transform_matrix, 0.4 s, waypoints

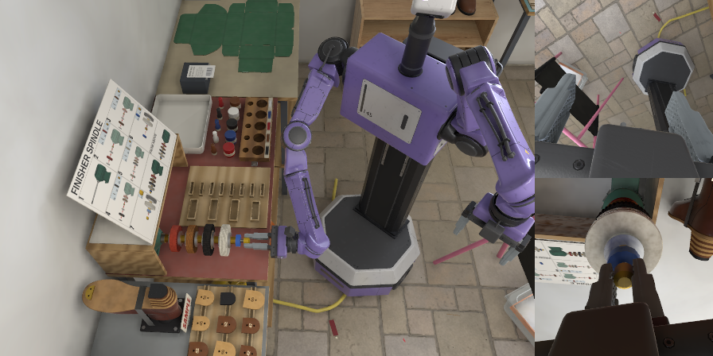R 629 -117 97, 64 -77 0, 74 62 -27, 20. L 423 413 492, 0 0 -100, 0 -100 0, 94. Camera 1018 396 1347, -40 -42 -82, -69 73 -4
right matrix: -0.209 0.737 0.643 0.629 -0.175 0.619 -0.766 -0.117 -0.962 -0.272 -0.001 0.097; gripper: 0.020
left matrix: 1.000 -0.001 0.001 0.423 -0.001 -1.000 0.000 0.413 0.001 0.000 -1.000 0.492; gripper: 0.094

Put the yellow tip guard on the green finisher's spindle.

right matrix: -0.208 0.736 0.644 0.632 -0.174 0.620 -0.765 -0.121 -0.963 -0.271 -0.001 0.096; gripper: 0.009
